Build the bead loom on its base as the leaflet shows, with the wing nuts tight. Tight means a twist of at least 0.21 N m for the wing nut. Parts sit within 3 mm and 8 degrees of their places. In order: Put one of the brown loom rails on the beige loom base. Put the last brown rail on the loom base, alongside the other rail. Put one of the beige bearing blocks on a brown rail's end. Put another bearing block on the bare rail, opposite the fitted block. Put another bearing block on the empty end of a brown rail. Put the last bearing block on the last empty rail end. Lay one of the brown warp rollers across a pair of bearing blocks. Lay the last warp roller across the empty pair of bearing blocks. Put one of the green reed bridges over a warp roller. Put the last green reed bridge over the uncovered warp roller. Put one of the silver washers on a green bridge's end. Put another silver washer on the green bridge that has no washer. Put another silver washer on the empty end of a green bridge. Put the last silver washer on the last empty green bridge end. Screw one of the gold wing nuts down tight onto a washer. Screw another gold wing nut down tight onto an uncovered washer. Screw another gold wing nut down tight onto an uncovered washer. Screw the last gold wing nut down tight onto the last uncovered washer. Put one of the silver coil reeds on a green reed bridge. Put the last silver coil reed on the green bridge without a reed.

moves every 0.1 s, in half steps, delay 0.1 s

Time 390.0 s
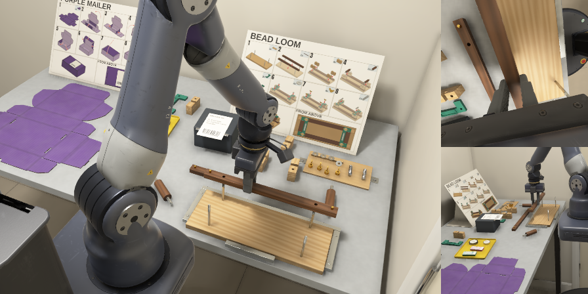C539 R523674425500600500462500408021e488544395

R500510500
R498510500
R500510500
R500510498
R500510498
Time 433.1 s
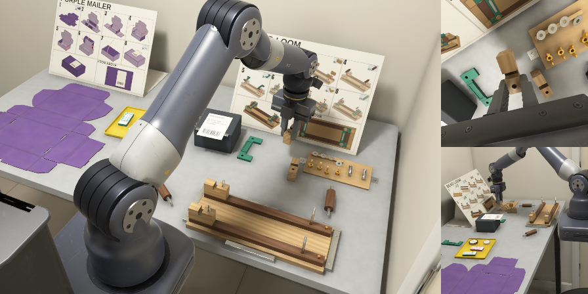C539 R555674478500600500579500439022e508572426

R514438390500564500500
R515460382500566500500
R517478376500570500500
R517488374498570500500
R515494374498568500500
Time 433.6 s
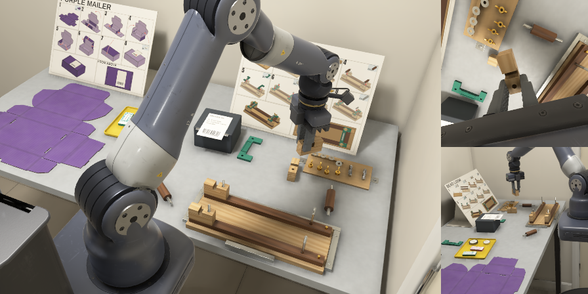C539 R559662448500600501528501404022e504556407

R515498376498566500500
R513498382500558500500
R514500392500550500500
R512506409498538500500
R510516429498528500500
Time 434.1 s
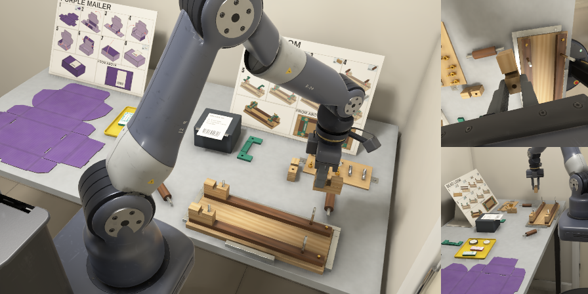C539 R563661416500600501473501404022e503549391

R504524457498518500500
R502526482500510500500
R499516494
R498506498
R498500500500500498500
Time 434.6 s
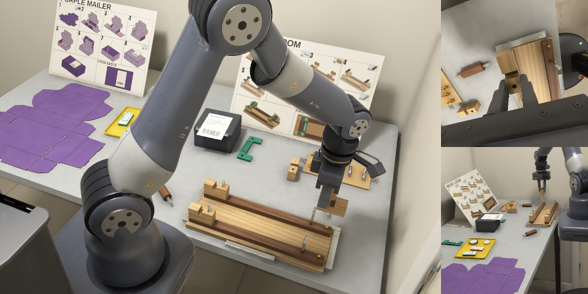C539 R564667408500600500462500408022e506550387

hold
R500498500
hold
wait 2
R498500502
hold
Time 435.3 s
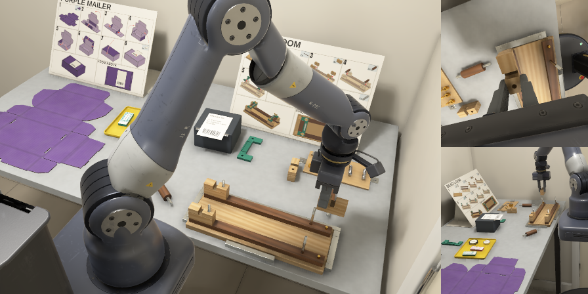C539 R564667408500600500462500408022e506550387

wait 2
R498500500
R494500501
R490502503
R488502505
R488502505500502500500
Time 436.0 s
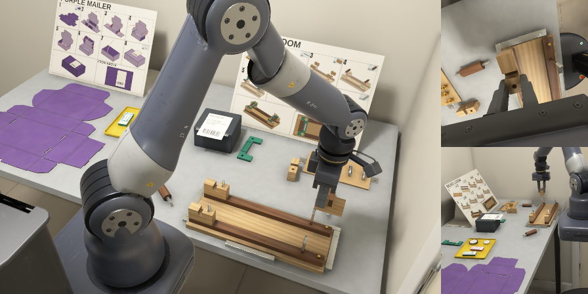C539 R563667409500600500462500408022e505550388

R488502503
R490502503
R494506503
R496508500
R498510500
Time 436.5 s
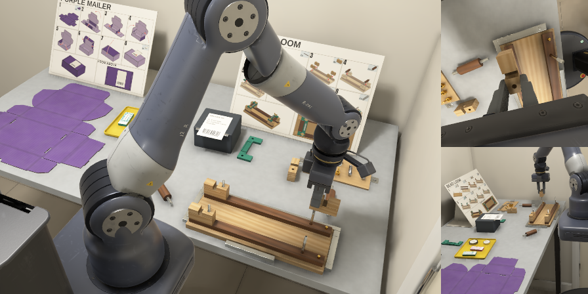C539 R561669410500600500461500408022e505550388

R500510500
R500510500
R500510498
R498510498
R498510500
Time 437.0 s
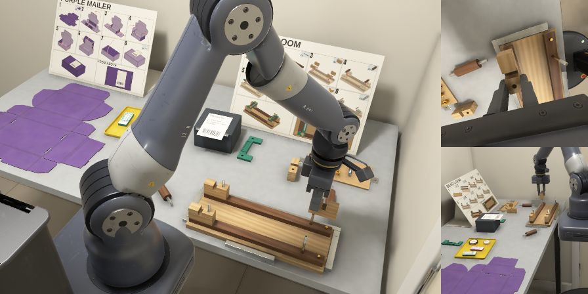C539 R561672410500600500461500408022e506551389

R498510500
R500512500
R500512500
R500510500
R498508498
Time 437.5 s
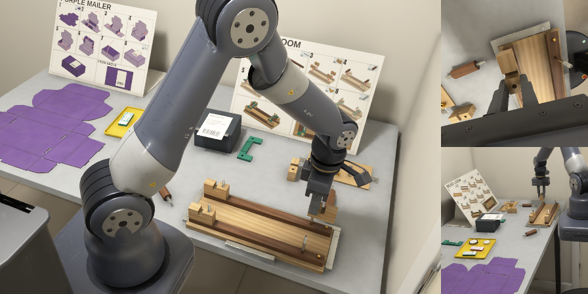C539 R561675410500600500461500408022e508553390

R498510498
R500510500
R500510500
R500510500
R498510500
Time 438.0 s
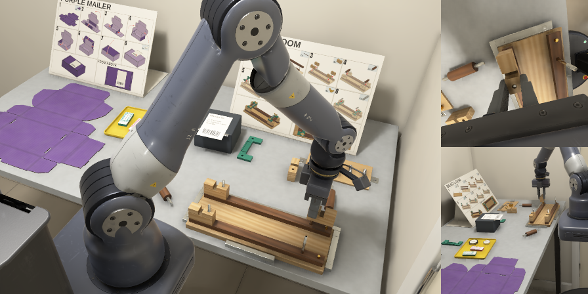C539 R561678410500600500461500408022e510554390

R498510500
R498510498
R500510498
R500510500
R500512500
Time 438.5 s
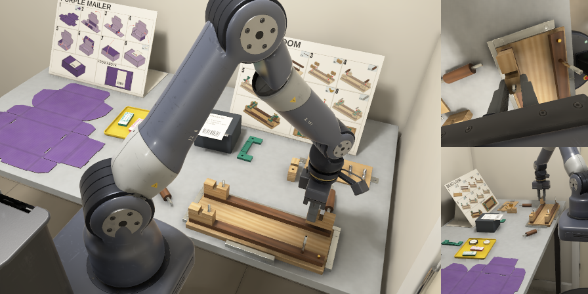C539 R561681410500600500461500408022e512555391

R500510500
R500510500
R498510500
hold
R500500500
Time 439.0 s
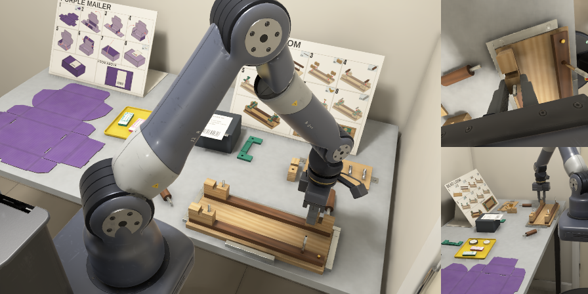C539 R561683410501600500461500408022e514557392

hold
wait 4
R498500500500500500510
hold
hold
R500498498
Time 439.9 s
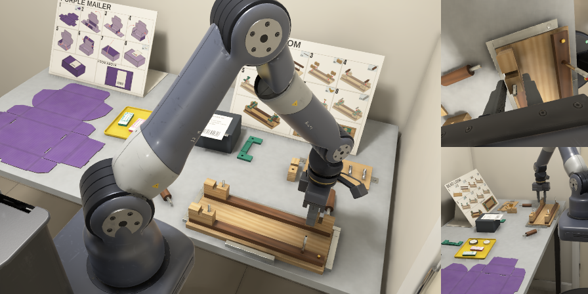C539 R561683410500600500461500408032e514557392

R500488498
R500468498
R498446504500496500500
R497428514500488500500
R495434539500468500500
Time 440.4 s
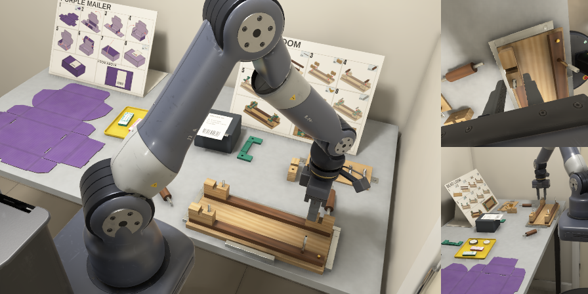C539 R561677410500600500462500408032e510554390

R493464573500440500500
R491490595500420500500
R492500593500414500500
R492502587500414502500
R492502585500414502500
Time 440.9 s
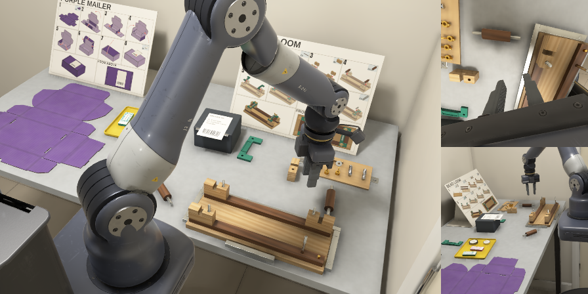C539 R559668429501600500518500402032e505553398

R491508583500414500500
R493518583502416500500
R493532575502422500500
R495546557502434500500
R497548532500452500500
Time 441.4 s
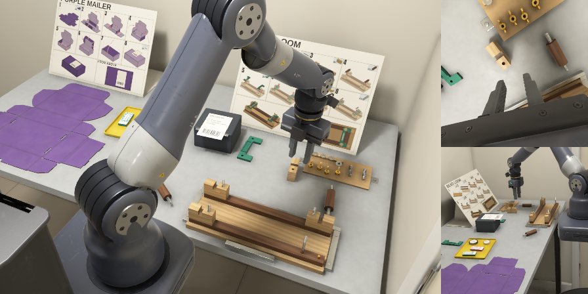C539 R557673452500600500583500444032e507560410

R497542514500470500500
R498528504502484500500
hold
R500502498
hold
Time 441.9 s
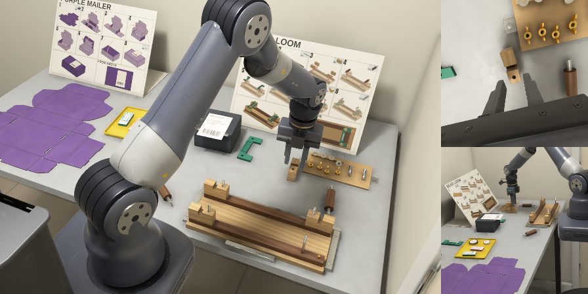C539 R557682457500600500595500468032e510566416

hold
R498512498500502500500
R496528498
R496534498500502500500
R498530498
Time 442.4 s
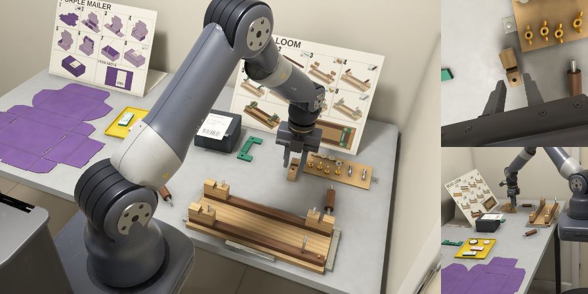C539 R556686457500600500595500467032e511567417

R498522498
R500514498
R500506498
R500500498500500500468
hold
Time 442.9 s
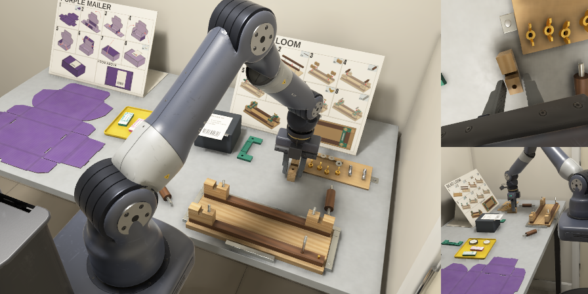C539 R556691457500600500594500467032e513570418

hold
hold
R498496500
R498478498500504500500
R500454496500510500500
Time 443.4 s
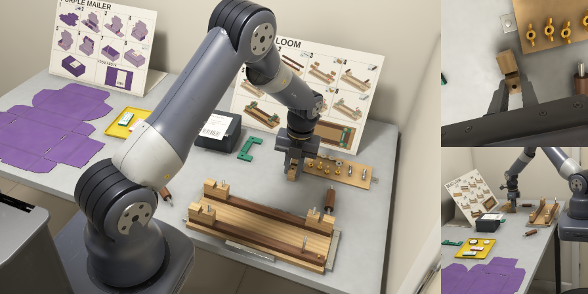C539 R556690457500600500594500467022e513570418

R501432486500522500500
R500418474500536500500
R499414448500550500500
R497420422500560500500
R497436402500568500500
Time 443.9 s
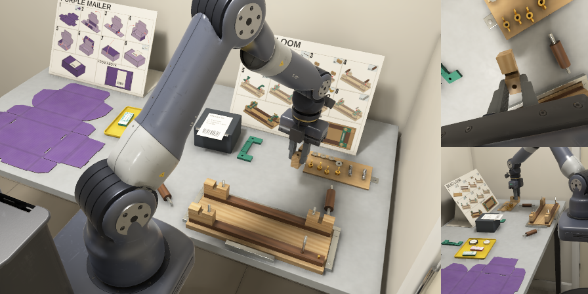C539 R556671449500600500578500438022e506559410

R498454390498574500500
R500472384498576500500
R499484382500578500500
R499492380500576500500
R499498382498570500500
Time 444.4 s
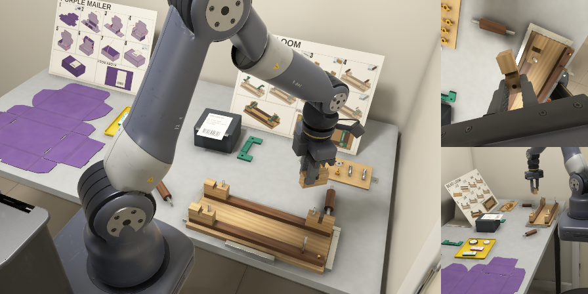C539 R556661418500600501519501402022e499548391

R498500388498564500500
R499502400498554500500
R501508418498540500500
R500516438498528500500
R499524462500518500500
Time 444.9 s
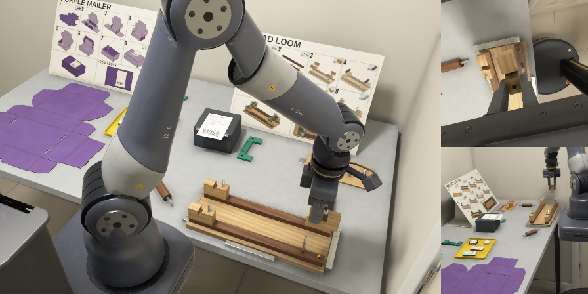C539 R556662391500600500469500405022e497544379

R499526484500512500500
R500516496
hold
R500500500
hold
R498500500
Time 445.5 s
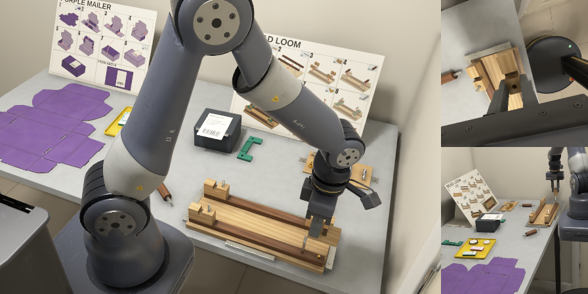C539 R556667388500600500461500408022e500546378

R494500501
R490502503
R490502505
R490502505
R490502505500498498500
R488502503
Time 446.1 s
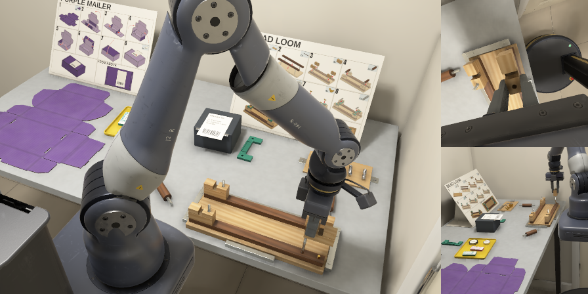C539 R554667388500600500461500408022e499545378

R492504501
R496508500
R500510500
R500510500
R500510500
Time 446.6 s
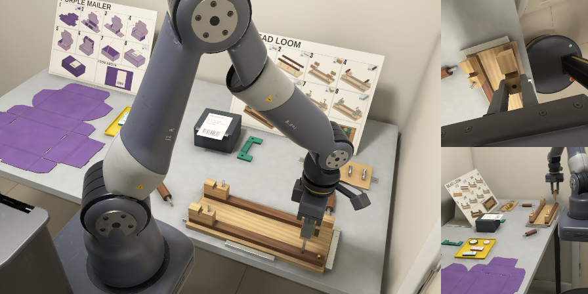C539 R553669389500600500462500407022e499545379

R498512500
R498512500
R500510500
R500510500
R498510500
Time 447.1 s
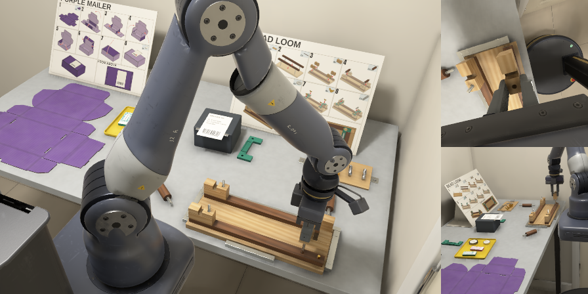C539 R553672389500600500462500407022e502547379

R498510500
R500510500
R500512500
R500510500
R498510500
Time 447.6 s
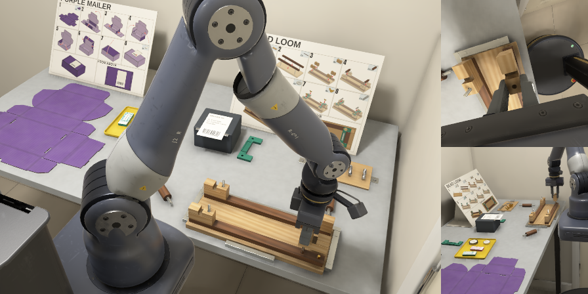C539 R553676389500600500462500407022e504548380

R498510500
R500510500
R500510498
R500510498
R500510500
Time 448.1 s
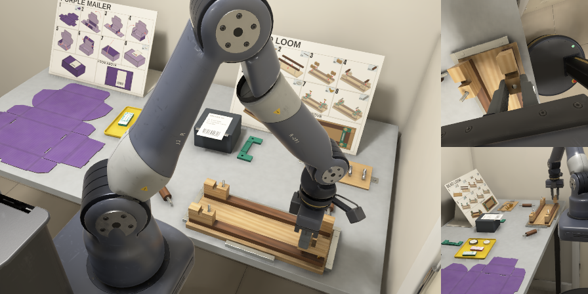C539 R553679389500600500462500407022e506549380

R500510500
R498512500
R498512500
R500510500
R500510500
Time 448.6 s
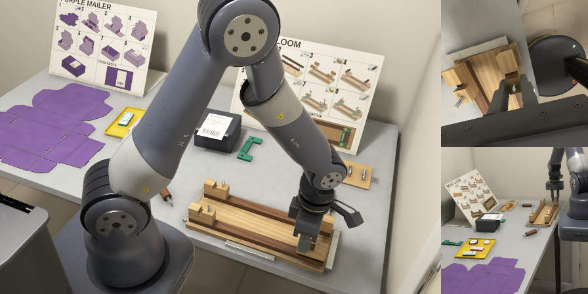C539 R552682389500600500462500407022e509551381

R500510500
R498508500
R500500500
hold
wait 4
R498500500500500500510
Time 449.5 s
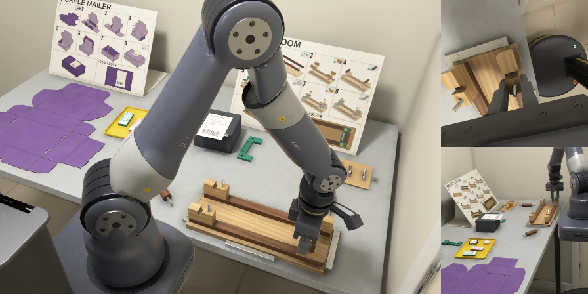C539 R553683389500600500462500407022e510552381

hold
hold
hold
R500494500
R500474500
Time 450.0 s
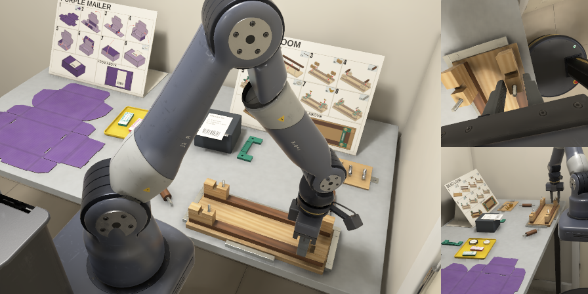C539 R552683389500600500462500407032e510552381

R502452502500498500500
R507436515500488500500
R519436534500470500508
R536460563500444500500
R550488584500424502500
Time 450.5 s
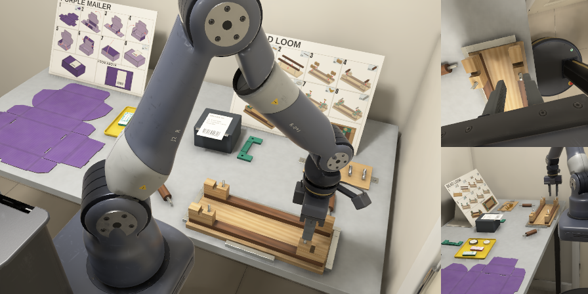C539 R555671393501600500473500404033e502547381

R552502588500416502500
R550502586500414500500
R545502580502414500500
R545506578502412500500
R547518578502414500500
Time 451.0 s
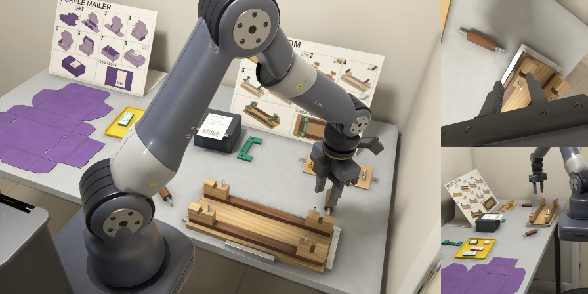C539 R568670416500600500548500412040e510554392

R543530574502420500500
R531544555500434500500
R521552536500448500500
R512546517502466500500
R503534506502482498500
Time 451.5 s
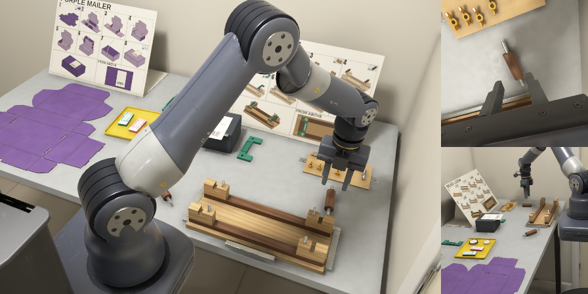C539 R578679433499600499593501463040e520567403

R498516500
hold
hold
hold
hold
R500502498
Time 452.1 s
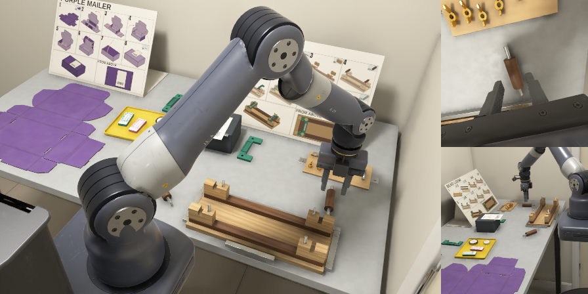C539 R579684434500600500595500470040e522569404

R498518498
R498536500
R498542500
R498538500
R498528498
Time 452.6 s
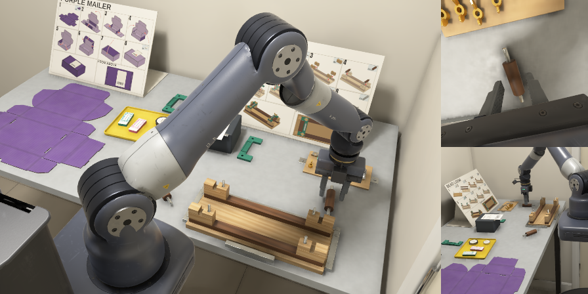C539 R579690434500600500595500470040e525573405

R498518498
R498508498
R498502500500500500460
hold
hold
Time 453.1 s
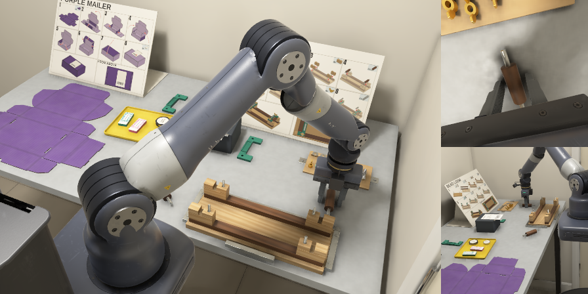C539 R578695434500600500595500470034e526576406

hold
hold
hold
R500496498
R500478498
R498454496500502500500
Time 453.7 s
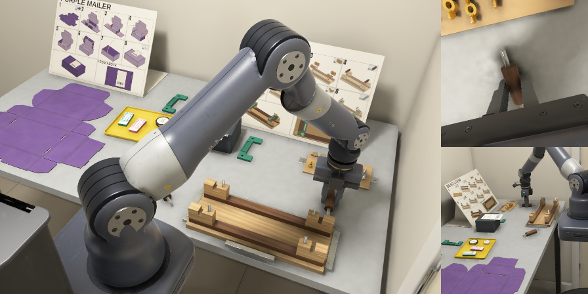C539 R579695434500600500595500470023e526576406

R493432487
R486420473500504500500
R475418450500506500500
R463426425500506500500
R454446408500506500500
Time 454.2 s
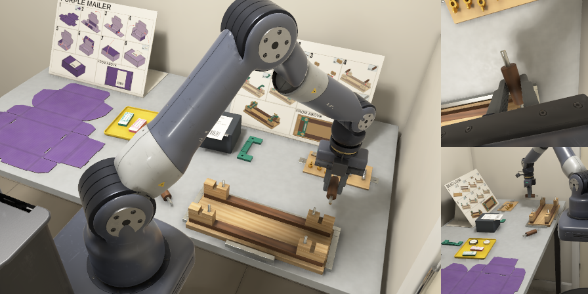C539 R575675425500600500594500467023e518563399

R451466400500506502500
R453482402500506502500
R458494411
R468516439498502500500
R481536466498502500500
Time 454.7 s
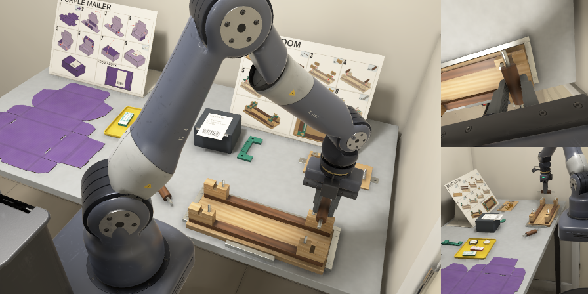C539 R563669400500600501593500462023e506550385

R493540485
R498532496
R500518500
hold
hold
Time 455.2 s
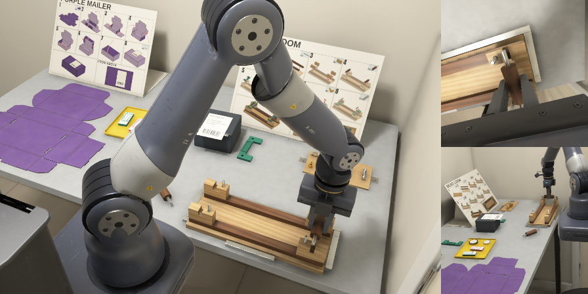C539 R561678398500600500592500462023e510552384

hold
R500502500
R500506500
R500508498
R500510498
R500510500
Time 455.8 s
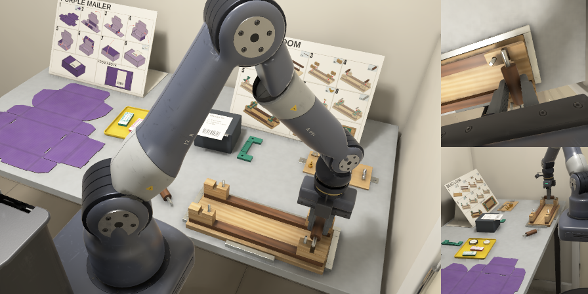C539 R561679397500600500592500462023e511553384

R498510500
R498510500
R500510500
R500510500
R498510498
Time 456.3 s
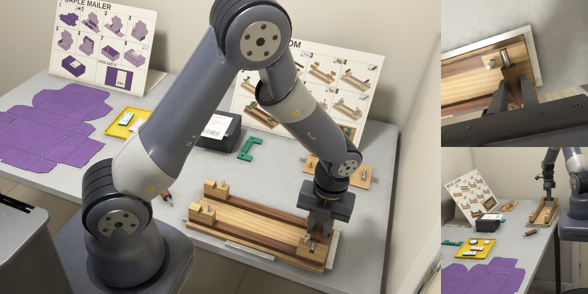C539 R561682398500600500592500462023e513555385

R498510498
R500510500
R500508500
R500500500
hold
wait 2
